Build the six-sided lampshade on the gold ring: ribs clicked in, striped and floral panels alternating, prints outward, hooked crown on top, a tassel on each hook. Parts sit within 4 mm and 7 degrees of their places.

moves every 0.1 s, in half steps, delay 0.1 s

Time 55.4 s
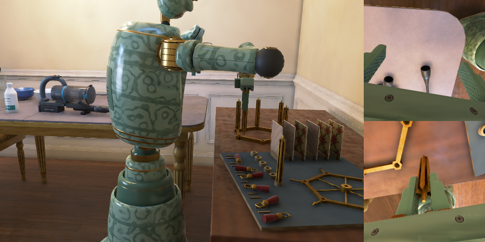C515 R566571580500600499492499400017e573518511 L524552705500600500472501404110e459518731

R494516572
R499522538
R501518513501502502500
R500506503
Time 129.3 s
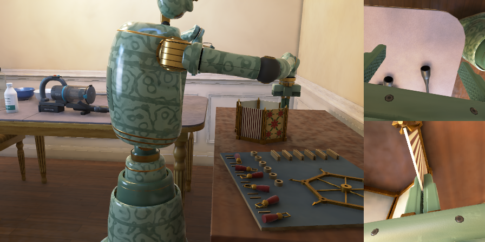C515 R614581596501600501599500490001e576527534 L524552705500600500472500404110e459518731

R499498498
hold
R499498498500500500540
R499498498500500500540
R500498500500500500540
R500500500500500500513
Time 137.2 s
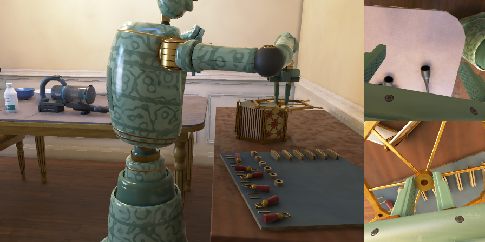C515 R598562569500600499600500494027e571516506 L524552705500600500472500404110e459518731

R473498619503504500500
R475498614503504500500
R478498606502504499500
R483504581
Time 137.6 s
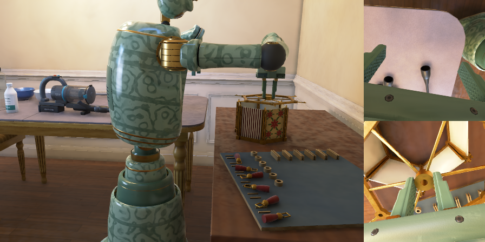C515 R593562594500600499600500491027e576514527 L524552705500600500472500404110e459518731

R489512549502502499500
R496514522
R498508507
hold
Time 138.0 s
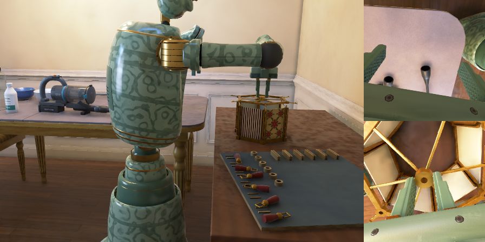C515 R591564604500600500599500489027e577515533 L524552705500600500472500404110e459518731

hold
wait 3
R500498497
hold
hold
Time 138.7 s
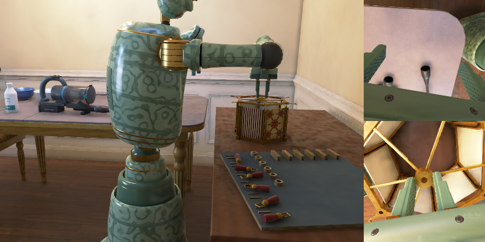C515 R591564604500600500599500489027e577515533 L524552705500600500472500404110e459518731

hold
R499498498498498501500
hold
R500502497
R500508497
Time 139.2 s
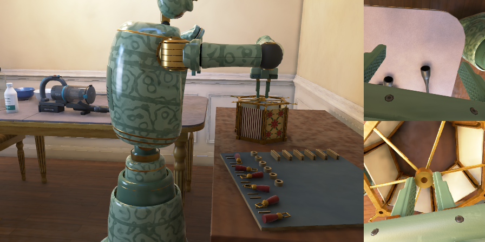C515 R591564604500600499600500490027e577515533 L524552705500600500472500404110e459518731

R499510498
R498510501
R498508501
R499508498
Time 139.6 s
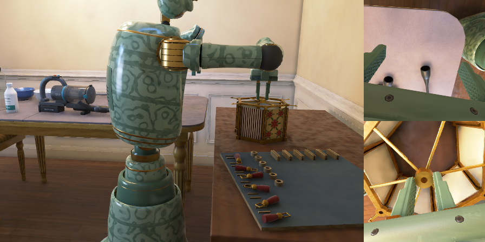C515 R591567604500600499600500490027e577517533 L524552705500600500472500404110e459518731

R499508498
R499506498
hold
R500500500
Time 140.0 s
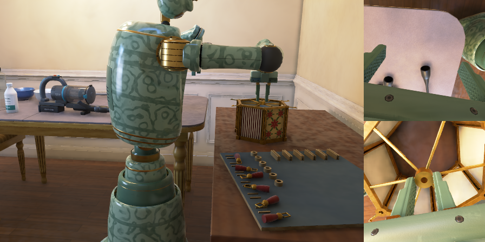C515 R591568603500600499600500490027e577518533 L524552705500600500472500404110e459518731

hold
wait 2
R499500498500500500515
hold
hold
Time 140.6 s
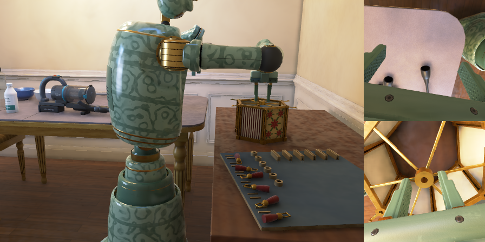C515 R591568603500600499600500490042e577518533 L524552705500600500472500404110e459518731

hold
R498488501
R500472500
R498456489500506500500
R495444467500518503500
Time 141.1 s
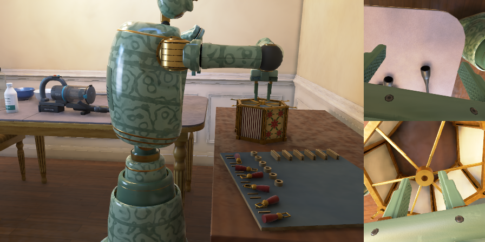C515 R591564603500600499599500490042e577514532 L524552705500600500472500404110e459518731

R490454434501538504500
R486478401502558506500e483480401
R481498381502570509500
R477508377504576510500
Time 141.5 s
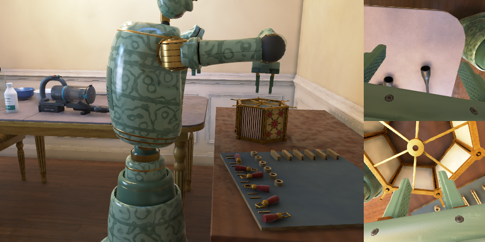C515 R589557587497600501591503459042e573509513 L524552705500600500472500404110e459518731

R477512379505578512500
R477514382505578512500
R475516386505578512500
R474520388506578510500
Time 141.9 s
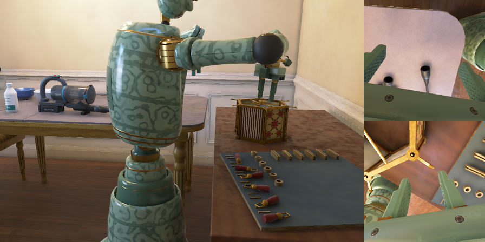C515 R585560562492599509553512416042e560509487 L524552705500600500472500404110e459518731

R474522390508576509500
R475524395509576511500
R476524396509576511500
R476526399509576511500
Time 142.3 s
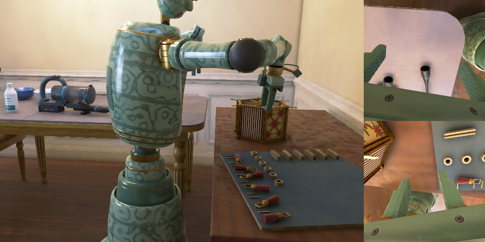C515 R579565539493598520498520402042e537513468 L524552705500600500472500404110e459518731

R476526399512574511500
R476528399514574509500
R476528399514574509500
R476526402515574511500
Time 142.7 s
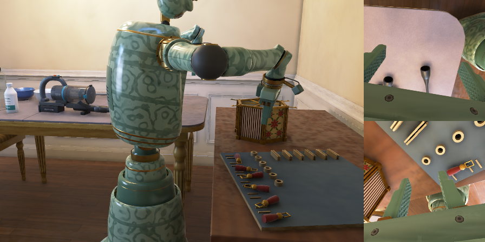C515 R574571517501595532445527421042e511516459 L524552705500600500472500404110e459518731

R477526401516574510500e396508493
R476528399516574510500e402512500
R475528398518574508500e407508506
R475526398519572510500e419504510
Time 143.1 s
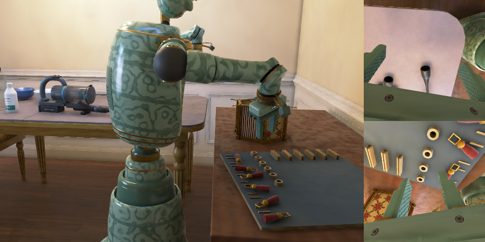C515 R569577496514591540410529466042e489517458 L524552705500600500472500404110e459518731

R473524396521572509500e427506513
R471524393523572509500e438506514
R469522392525572507500e447508515
R468522390525572507500e456510514
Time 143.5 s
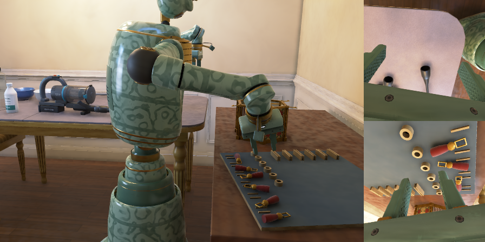C515 R563582473531585543405523522042e476519461 L524552705500600500472500404110e459518731

R464522388525570507500e468512512
R461520385527570506500e472512511
R468520396525564507500e485514507
R478526416522556504500
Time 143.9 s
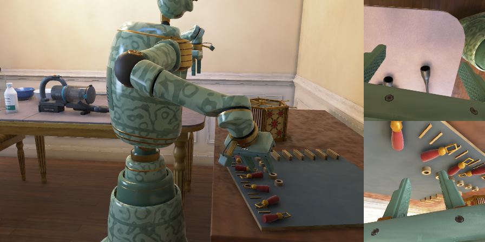C515 R556587449549578539430509571042e470521463 L524552705500600500472500404110e459518731

R494530450515538502500
R510530484
R515524502
R510510505498500501500
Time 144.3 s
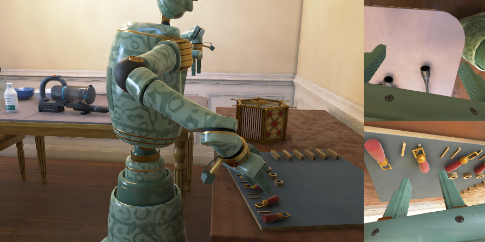C515 R556594440555576535447500585042e472525463 L524552705500600500472500404110e459518731

R501502502
hold
hold
R508508503503500500489e506516500
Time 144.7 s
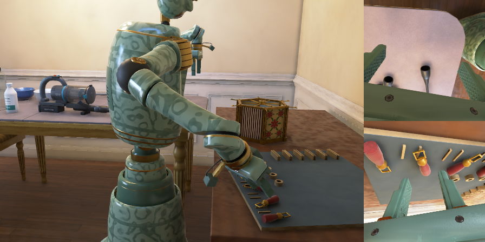C515 R556594440555576534447500585042e473525463 L524552705500600500472500404110e459518731

R516520510506500500500e511532501
R526530515506500500500e520534501
R529536518e520534501
R524532516502500499500e515528502
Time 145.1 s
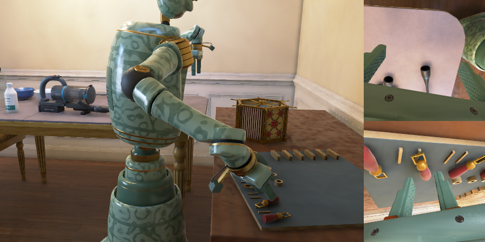C515 R561600443555575537447497585031e476532463 L524552705500600500472500404110e459518731

R515522511e510522502
R508510506e504512502
Re501508502
hold
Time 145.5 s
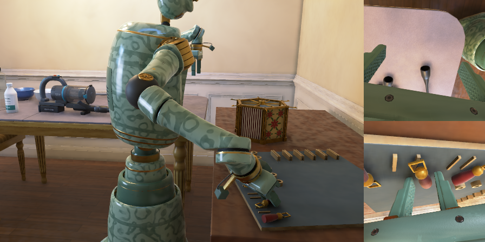C515 R563603445555575537447497585031e478535463 L524552705500600500472500404110e459518731

hold
hold
R500500500
hold
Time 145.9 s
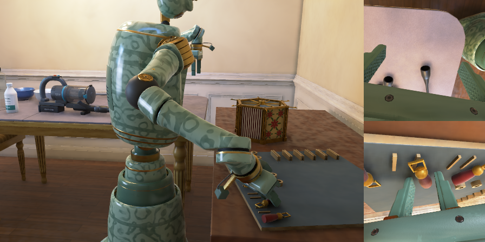C515 R563603445555575537447497585031e478535463 L524552705500600500472500404110e459518731

hold
R500500500
hold
hold
R500500500500500500481
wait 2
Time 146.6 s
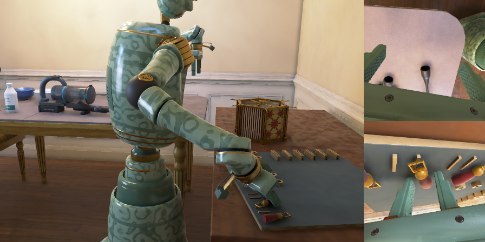C515 R563603445555575537447497585016e478535463 L524552705500600500472500404110e459518731

hold
R500496500
R500480500500500500494
R501460502499498498500
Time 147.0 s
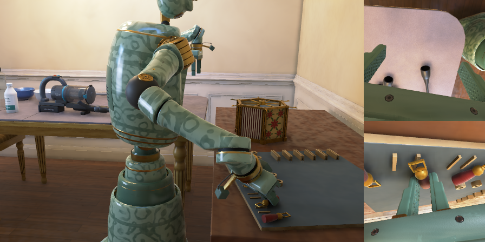C515 R563602444555575537447497585016e477534463 L524552705500600500472500404110e459518731

R507444502490486495500
R515434502481472493500
R524442503472460490500
R528456505471454488500
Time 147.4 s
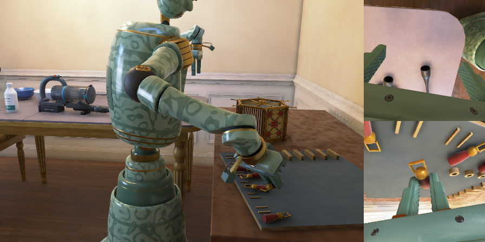C515 R566589445552577537433510573016e478529462 L524552705500600500472500404110e459518731

R522470504475460490500e522500494
R513480502483474493500e513502497
R507490502492488497500e509504498
Re504502499
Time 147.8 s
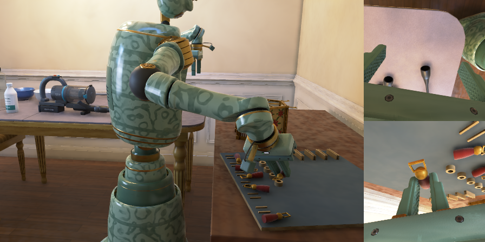C515 R569585446548579537420523555016e481529461 L524552705500600500472500404110e459518731

hold
hold
hold
hold
B500500504
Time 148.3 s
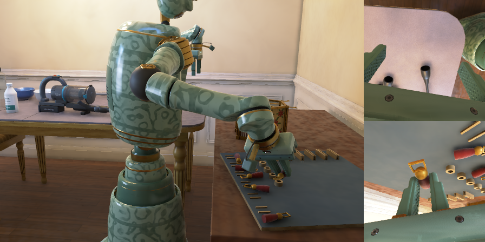C515 R570585446548579537420523555016e481529461 L524552705500600500472500404110e459518731

B500500515
B500500531
B500500546
B501500557
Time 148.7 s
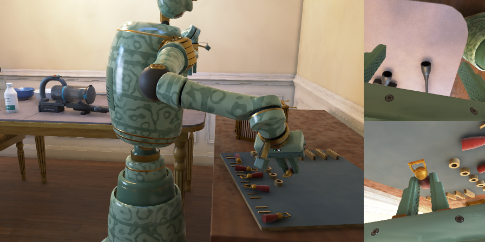C515 R581585455545579541416523548016e492529463 L514552710500600500480500402110e447518730

B501500565
B500500570
B500500571
B501500566
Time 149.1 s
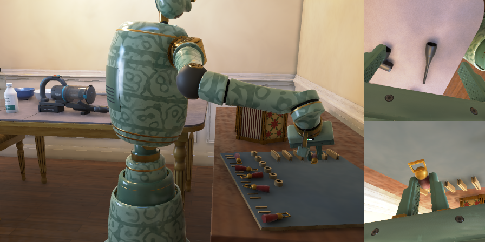C515 R606585482536579549407523530016e517529471 L489552717500600500500500400110e419518724

B501500557
B500500545
R499498498 B500500531
B500500515
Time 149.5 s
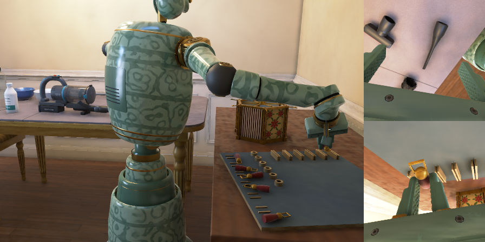C515 R620585503529579554404523517016e533529480 L471552720500600500514500401110e401518716

hold
hold
hold
hold
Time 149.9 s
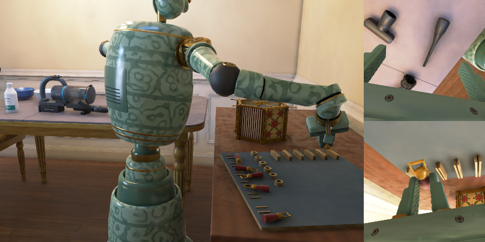C515 R621585504528579554404523517016e534529480 L470552720500600500515500401110e401518716

hold
R500500503490496504500
R500498506479492510500
R501494513465484515500
R504488523452476518500
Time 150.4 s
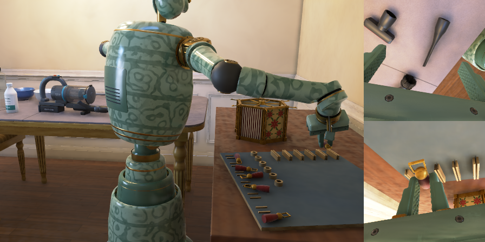C515 R621584505520588543402519507016e538523480 L470552720500600501515500401110e401518716

R514478538448462516500e571460521
R525470553451450511500e583474531
R535466562460438506500e588484540
R539468569470430502500
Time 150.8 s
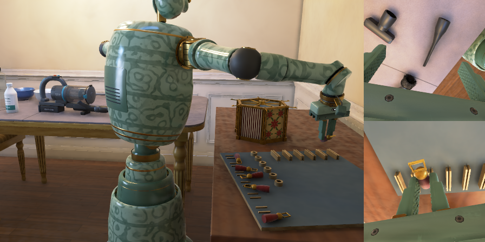C515 R625579514504599516404508474016e555517486 L470552720500600500515500401110e401518716

R542472570482428497500
R541476568489426496500
R538480565493424498500
R535486562496424498500
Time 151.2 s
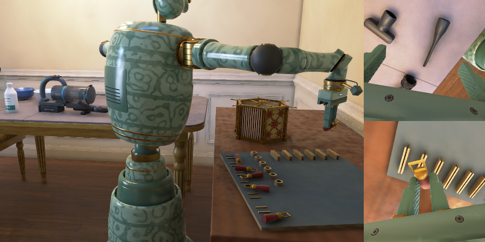C515 R633574528500600503432503427016e569515496 L470552720500600501515500401110e401518716

R533490556497426497500
R530492553499426496500
R528496550500424494500
R527498546500424494500
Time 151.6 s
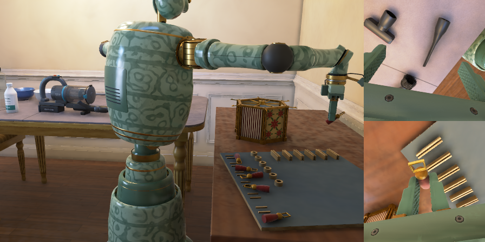C515 R640572541501600502482502402016e578515504 L470552720500600500515500401110e401518716

R527498543502424493500
R524500543502424493500
R521504543503424492500e517496522
R520504541506424492500
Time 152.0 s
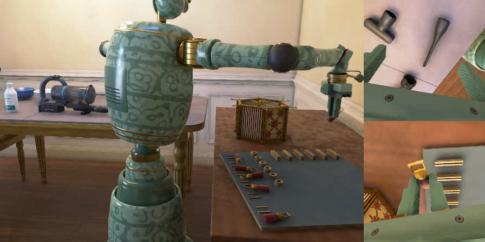C515 R646572551504600505545503411015e582515510 L470552720500600500515500401110e401518716

R516504539506424492500
R513508539508424491500
R509508540511426491500
R504508539513426494500
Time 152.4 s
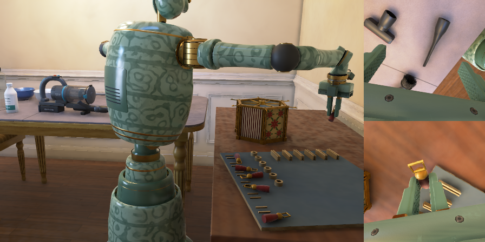C515 R649574559505599513582503443015e585516514 L470552720500600500515500401110e401518716

R497508537513424494500
R492510536515424495500
R486510533517426498500
R481510530520426501500
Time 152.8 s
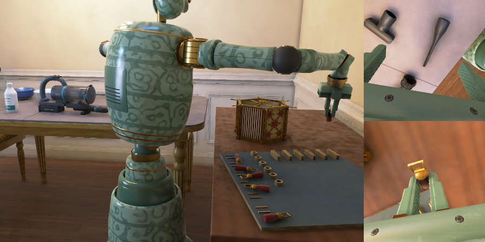C515 R649576567498597524600503495015e587519518 L470552720500600500515500401110e401518716

R474510522521426503500e509506519
R468510515520426504500
R463508509519428507500
R457510506520430511500
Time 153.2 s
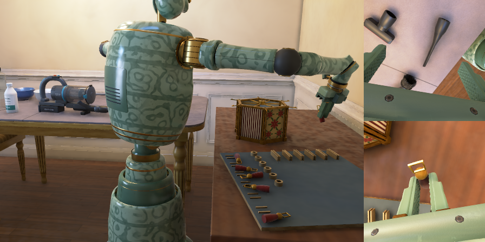C515 R643578572480592533587502549015e589521523 L470552720500600500515500401110e401518716

R457508506518438511500
R455506510512452508500
R458502515507472505500
R465500517
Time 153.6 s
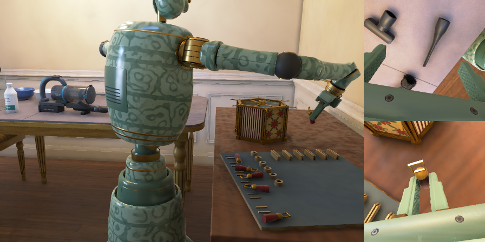C515 R633580574460587530560500580015e590523525 L470552720500600500515500401110e401518716

R481500511
R493500504
hold
hold
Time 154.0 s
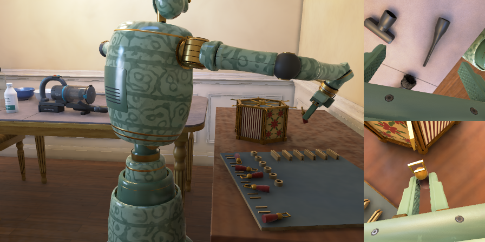C515 R630580576459586530559500581015e590523524 L470552720500600500515500401110e401518716

R493496504500500503500
R486496512502500506500
R479498518506500510500
R472502519510500515500
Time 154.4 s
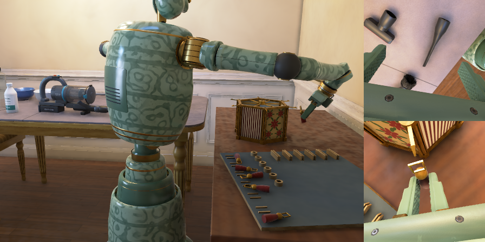C515 R627580578456584532559500581015e590524524 L470552720500600500515500401110e401518716

R470504521513500518500
R472504519512500516500
R481506514508500509500
R490508506
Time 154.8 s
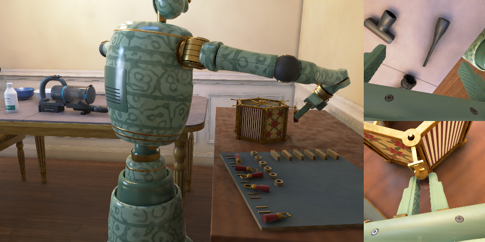C515 R622581582447576538559501581015e589526524 L470552720500600500515500401110e401518716

R496506501
hold
hold
hold
R500498500500500500516
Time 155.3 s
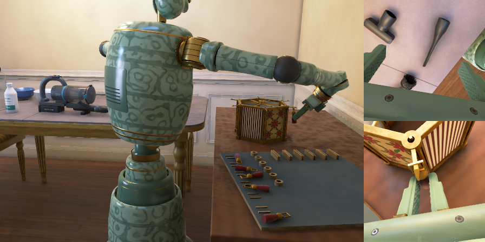C515 R621582582447576538559500581015e589526524 L470552720500600500515500401110e401518716

hold
hold
hold
R505494496
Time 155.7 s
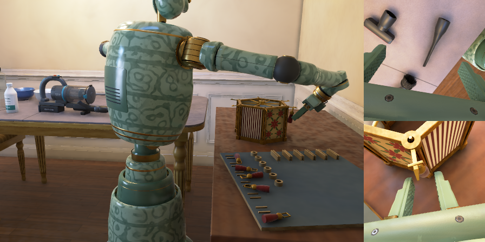C515 R621582582447576538559500581031e589526524 L470552720500600500515500401110e401518716

R515482487499500498500
R535482470489502491500
R555494450474506480500
R545502442459516477500
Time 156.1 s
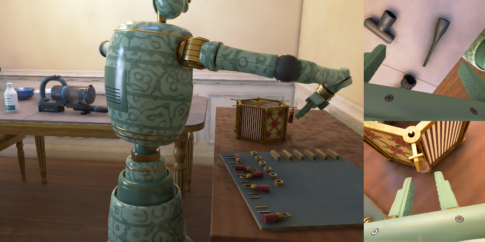C515 R627579578451580535560502580031e590524525 L470552720500600500515500401110e401518716

R514500446449534484500
R492494454447548488500
R487488461450556485500
R489486469459562480500
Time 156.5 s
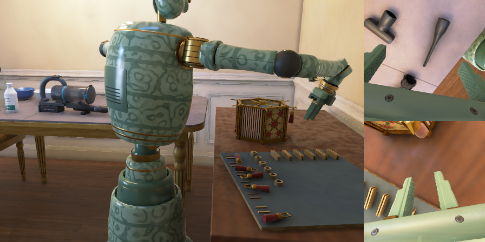C515 R630579567468594513580519557031e587519518 L470552720500600500515500401110e401518716

R492484475466566476500
R494482481476564476500
R497482487483560475500
R499484493492550478500
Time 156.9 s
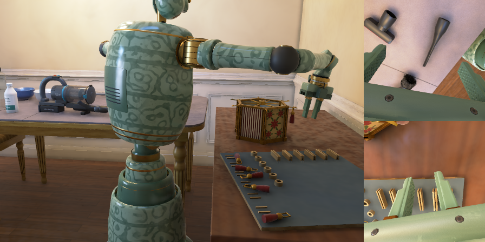C515 R628575562489599501599511509031e582517510 L470552720500600500515500401110e401518716

R500488497497534484500
R502494499499520490500
R500498500
hold
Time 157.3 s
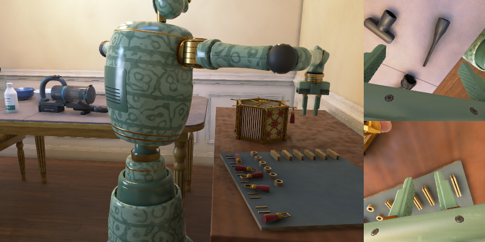C515 R628573561500600500599500486031e580516507 L470552720500600500515500401110e401518716

hold
B498498496
B493491485
B486482470
